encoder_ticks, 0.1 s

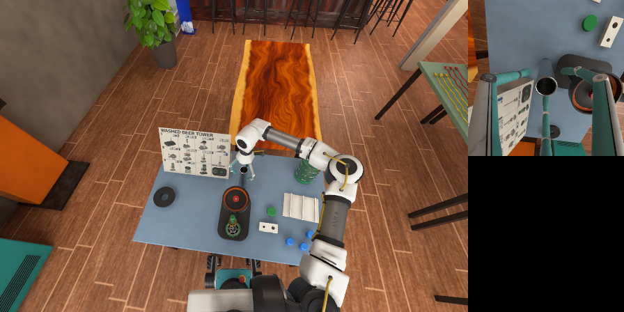R joints 107 29 -107 84 -78 80 79, 577 -63 204, -1 0 -100, -89 45 1, 73, tips 0 -42 199, 38 22 200, -38 21 200. Torso joints 298. Base. Camera 115 -7 1108, 53 -1 -85, -2 -100 0
3264,2378,827,3007,1163,2960,2952,73,0,-42,199,38,22,200,-38,21,200,298,0,0,2048

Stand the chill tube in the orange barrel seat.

3231,2378,812,3009,1137,2923,2957,52,0,-30,199,27,16,200,-27,15,200,297,0,0,2048
